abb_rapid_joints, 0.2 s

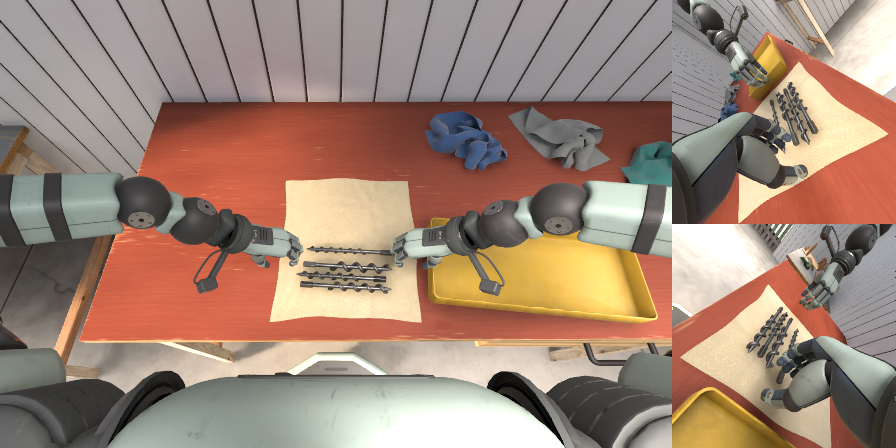R joints 105 62 49 129 28 -1 -111, 347 -151 917, 0 0 -100, 18 98 0, 35, tips 12 15 105, 18 63 105, 3 63 105, -10 64 102. L joints 99 55 57 129 30 3 -106, 347 112 921, 0 0 -100, -16 99 0, 37, tips 13 -15 104, 18 -64 106, 3 -64 105, -10 -64 103. Torso joints 800. Base. Head 0 62. Camera 119 0 1514, 47 0 -88, 0 -100 0
T_ROB_R: MoveAbsJ [105.0,61.7,48.7,128.9,28.2,-1.3,-111.0], vmax, fine, tool0;
T_ROB_R: g_MoveTo 35.4;
T_ROB_R: Set_thumb [12.3,15.3,104.6];
T_ROB_R: Set_index [17.8,63.3,105.4];
T_ROB_R: Set_middle [3.1,63.2,105.3];
T_ROB_R: Set_ring [-10.4,63.8,101.7];
T_ROB_L: MoveAbsJ [99.2,55.3,56.8,129.3,30.0,3.2,-105.8], vmax, fine, tool0;
T_ROB_L: g_MoveTo 36.5;
T_ROB_L: Set_thumb [12.8,-14.7,104.3];
T_ROB_L: Set_index [17.7,-63.6,105.6];
T_ROB_L: Set_middle [3.1,-63.9,105.1];
T_ROB_L: Set_ring [-10.3,-64.0,102.5];
Set_torso [800.2];
Set_base [0.0,0.0,0.0];
Set_head [0.1,62.0];

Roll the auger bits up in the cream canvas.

T_ROB_R: MoveAbsJ [105.4,62.7,48.5,130.2,28.4,-0.6,-111.2], vmax, fine, tool0;
T_ROB_R: g_MoveTo 35.6;
T_ROB_R: Set_thumb [12.4,15.0,104.6];
T_ROB_R: Set_index [17.8,63.4,105.4];
T_ROB_R: Set_middle [3.1,63.3,105.2];
T_ROB_L: MoveAbsJ [99.4,55.7,56.8,130.7,30.2,4.2,-105.5], vmax, fine, tool0;
T_ROB_L: g_MoveTo 36.6;
T_ROB_L: Set_thumb [12.8,-15.1,104.4];
T_ROB_L: Set_index [17.7,-63.5,104.8];
T_ROB_L: Set_middle [3.2,-64.0,105.0];
T_ROB_L: Set_ring [-10.3,-64.2,102.5];
Set_base [-15.5,-3.8,0.0];
Set_head [0.2,61.9];
